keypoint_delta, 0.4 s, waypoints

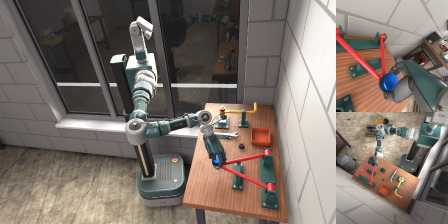R 121 893 803, 0 100 0, 35 0 -94, 51, tips 16 14 125, 24 79 126, 6 80 126, -10 43 56, -22 42 51. Base. Camera 1010, -8 58 81, 99 14 0

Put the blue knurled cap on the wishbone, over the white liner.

R499502501541501484453500513t502512498i498490499m500492498r500500500l500500500 B500500500
